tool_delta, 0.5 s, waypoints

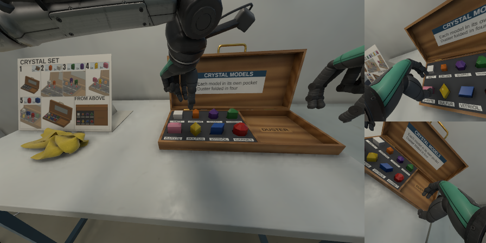R 289 113 219, 0 100 1, 1 -1 100, 41, tips 15 21 124, 24 76 125, 6 77 125, -10 40 65, -21 39 59. L 6 128 336, 7 99 14, 36 11 -93, 40, tips 15 -19 124, 23 -74 125, 6 -74 125, -10 -40 66, -21 -39 59. Base. Head 6 5. Camera 267, -2 51 86, 100 5 0

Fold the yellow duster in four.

R615593512500500467499t500499500i500497500m500498500r500500500l500500500 L471483500492500564499t500500500i501501500m500500500r500500499l500500500 B500500500 E500501
